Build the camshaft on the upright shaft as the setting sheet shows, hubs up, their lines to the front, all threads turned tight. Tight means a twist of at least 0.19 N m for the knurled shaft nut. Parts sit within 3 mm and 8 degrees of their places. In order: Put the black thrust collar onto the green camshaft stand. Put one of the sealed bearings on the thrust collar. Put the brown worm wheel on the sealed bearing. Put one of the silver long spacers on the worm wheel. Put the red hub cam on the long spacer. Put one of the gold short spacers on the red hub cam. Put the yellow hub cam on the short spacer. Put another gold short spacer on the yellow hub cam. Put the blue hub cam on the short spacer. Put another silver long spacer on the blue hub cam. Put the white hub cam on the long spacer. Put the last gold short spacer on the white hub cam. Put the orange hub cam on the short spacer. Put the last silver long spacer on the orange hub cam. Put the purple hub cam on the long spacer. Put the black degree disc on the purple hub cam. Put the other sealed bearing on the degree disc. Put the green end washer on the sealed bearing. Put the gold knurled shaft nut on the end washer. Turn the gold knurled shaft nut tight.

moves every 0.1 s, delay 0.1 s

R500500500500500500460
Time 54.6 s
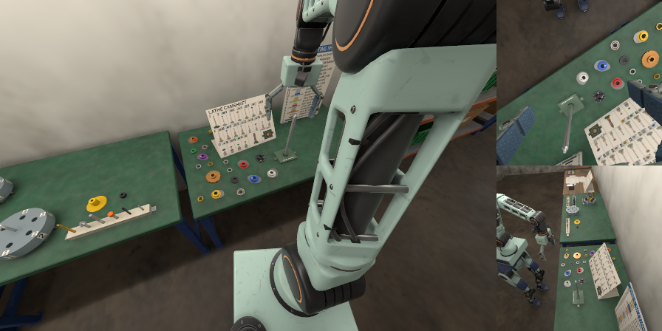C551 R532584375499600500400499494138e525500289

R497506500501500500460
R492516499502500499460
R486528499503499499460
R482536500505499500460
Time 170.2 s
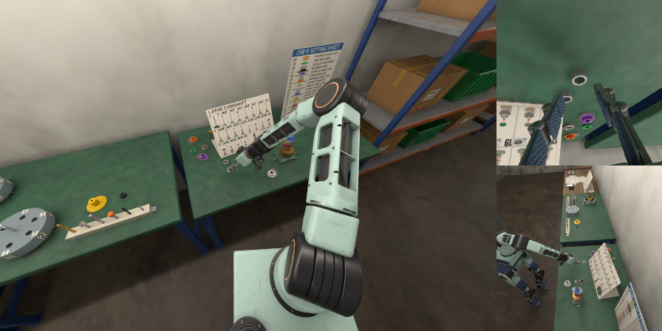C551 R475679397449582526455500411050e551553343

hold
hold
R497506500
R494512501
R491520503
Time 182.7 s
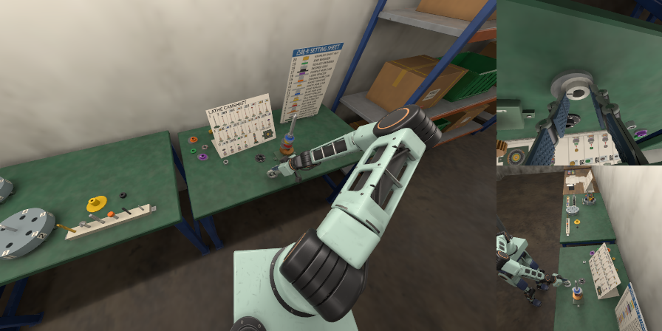C551 R531690395456582537435500424035e587560326

hold
hold
R500492500
R500483500
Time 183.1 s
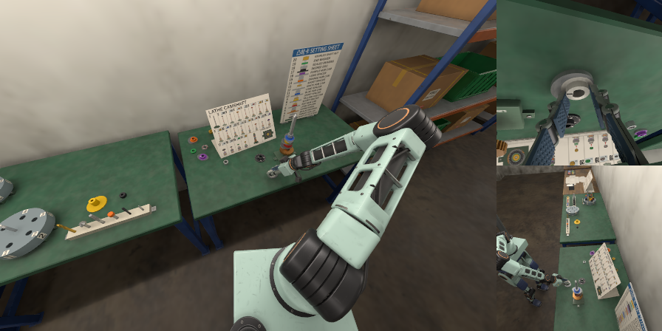C551 R532687395456582537435500424035e587559326

R499472500500503500500
R498463500500506500500
R497454501500511500500
R495450502500515501500
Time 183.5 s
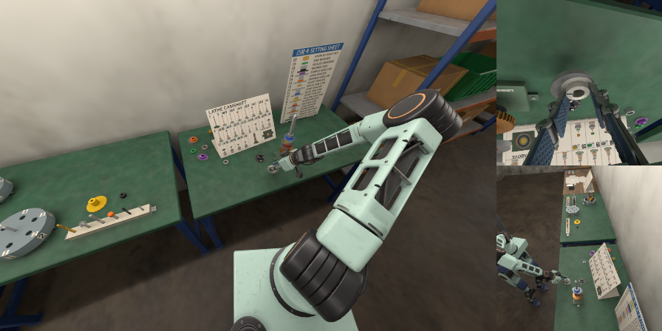C551 R531673395460582541428500430035e584545321

R494450502501517501500
R494453502501517501500e495470477
R494456503501518501500e492473480
R494458504500517501500e488474483
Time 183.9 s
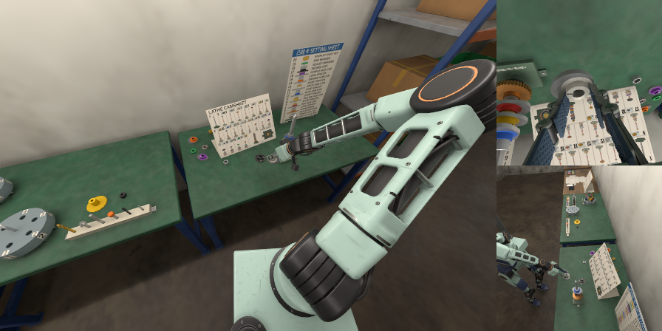C551 R528653396472581551412500452035e581531311

R495459505500517501500e483473484
R497461505501518500500e476472486
R497462506501518500500e471472487
R498463507501518500500
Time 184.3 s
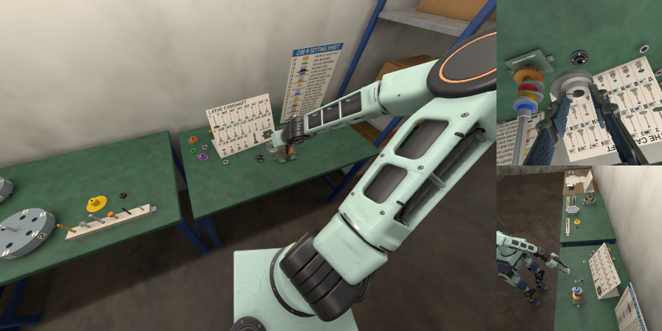C551 R526634398488581558402500481035e571518305

R500463509500518500500
R501463510500518500500
R502464511500518500500e481488491
R505465512501518500500e488493494
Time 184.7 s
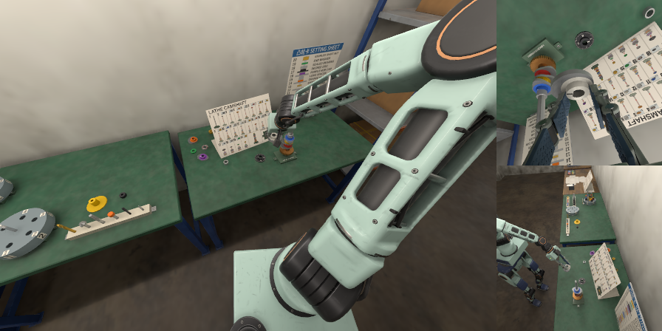C551 R527620402503581558400500505035e559510300

R509465514500518500500
R511466515500518500500
R514469518500518500500
R519472521500518500500
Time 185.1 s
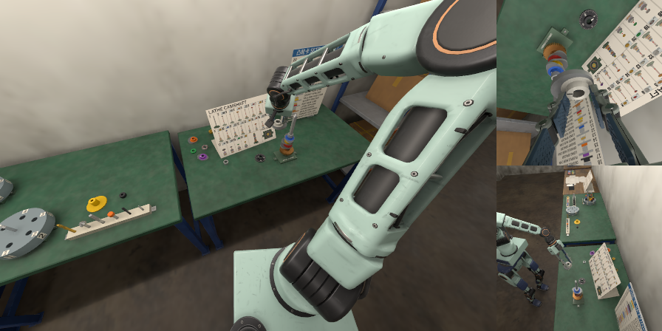C551 R532604410520582554406500535035e555509301

R524477523500518500500
R529482526501518500500
R534489529501518500500
R536495531500518500500
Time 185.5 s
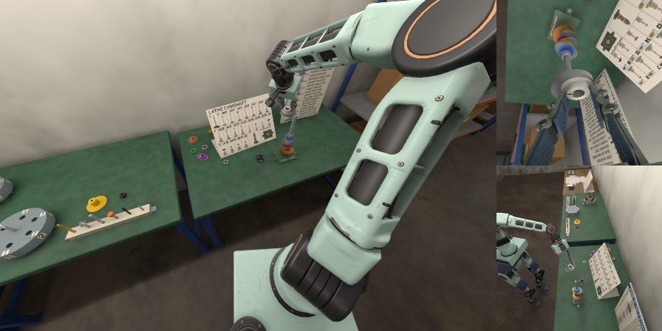C551 R545598421533582546419500559035e555514310

R531502530500515499500
R526506527501512499500
R517506520501508499500
R511505513501505499500
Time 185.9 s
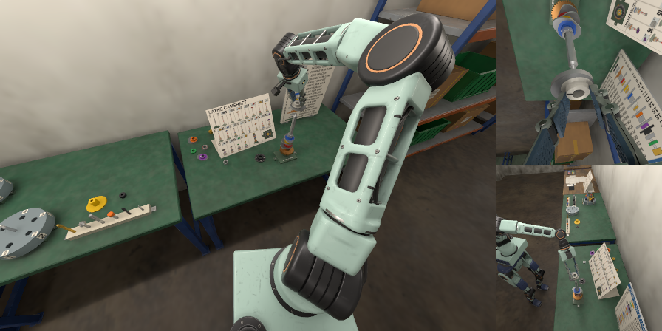C551 R555600431540583539430501571035e555524322

R504502506
R502500502
hold
hold
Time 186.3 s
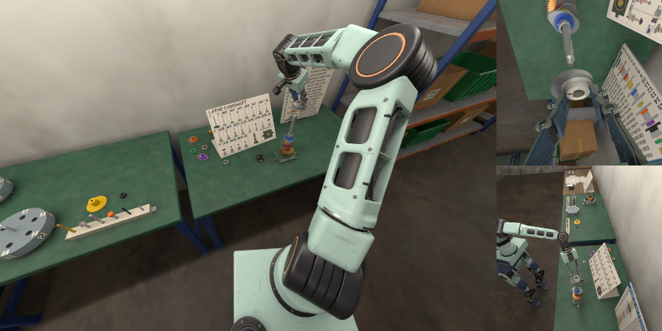C551 R556601433542582540431500572035e555526324

R497509495
R495518491
R496522493
R498520497
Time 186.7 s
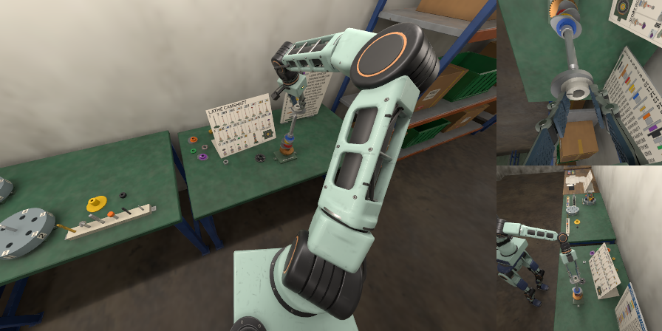C551 R555607431542582540431500572035e555525324

R499517500
R499513500
R500508500
R500507499
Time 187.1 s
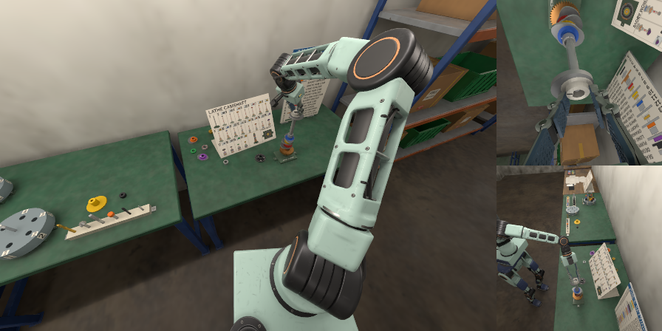C551 R555614431542582540431500572035e555527325

R500506499
R499506500
R499503500
hold
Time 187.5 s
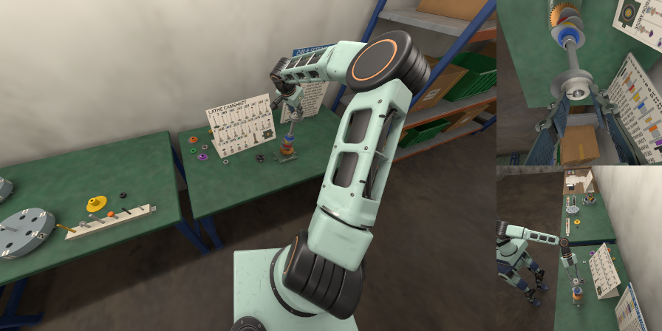C551 R555616431542582540431501572035e555528326

hold
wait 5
R499509500
R499519500
R499530501
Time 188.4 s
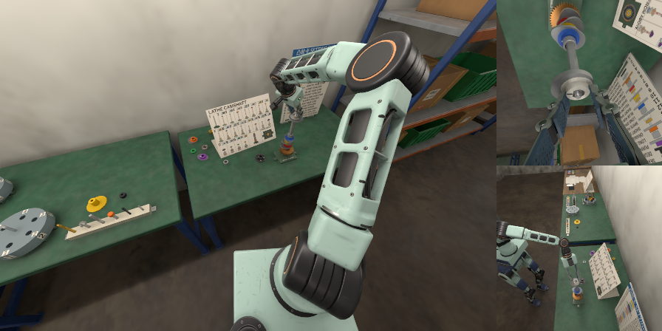C551 R555620431542582539431501572035e555530327

R499533501500500501500
R499536500
R499536500
R499529500
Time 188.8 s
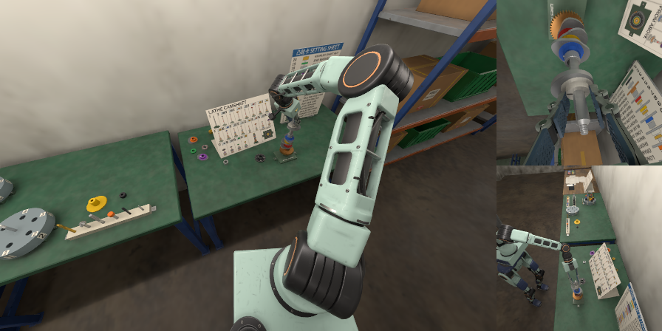C551 R555633431542582539431501572035e555536332

R499521501
R499512500
R499507500
R499503500
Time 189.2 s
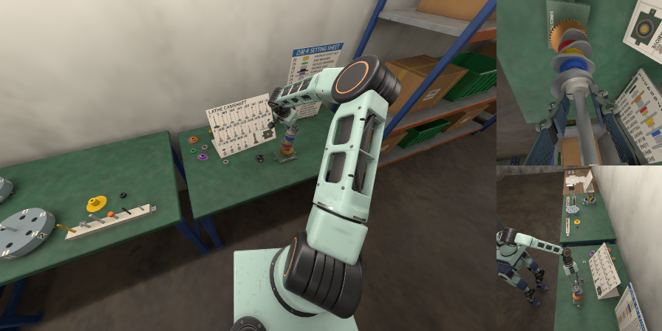C551 R555642431541582539431500572035e555539334

R499502500500500500521
hold
R499501500
hold
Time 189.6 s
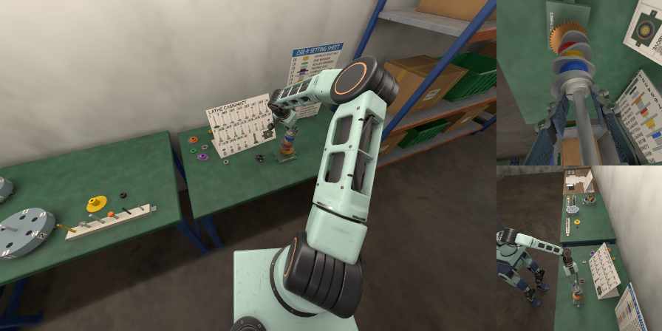C551 R554642431541582539431500572046e555539334

hold
hold
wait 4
R501500500
hold
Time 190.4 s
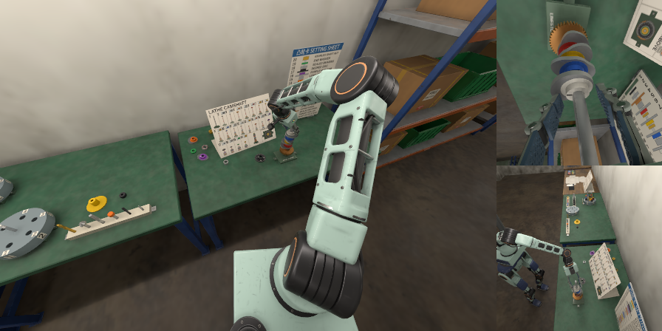C551 R555642431541582539431500572056e555539334

hold
hold
R495491496
R490481491
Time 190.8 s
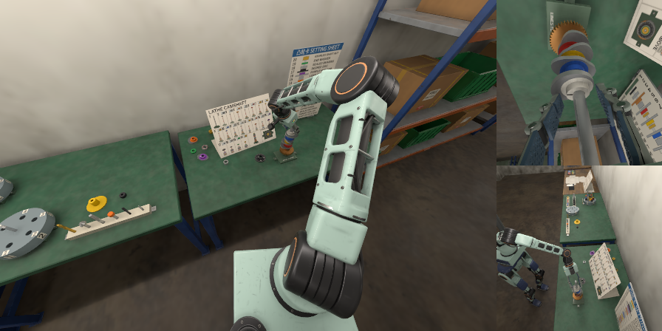C551 R553640429541582539431500572056e555538333

R485472486
R483468483e497477484
R480465477500500500500e495474480
R479465472e493471476
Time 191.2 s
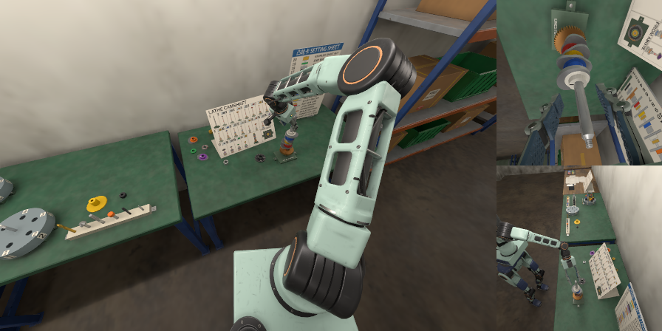C551 R547628423541582540431500572056e553528326

R483466466500501499500
R490468463
R501469462
R512468463
